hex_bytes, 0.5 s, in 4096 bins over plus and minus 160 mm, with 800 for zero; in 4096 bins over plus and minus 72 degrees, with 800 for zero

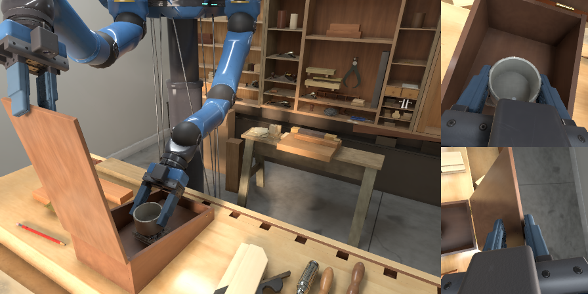R -277 144 444, 20 77 -61, -47 -47 -75, 30. L -164 447 585, -35 61 -71, -90 -1 43, 67. Camera 512, 0 42 91, 100 -1 0

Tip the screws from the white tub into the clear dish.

800800800800800800AF279D8028157F97FB8144E0
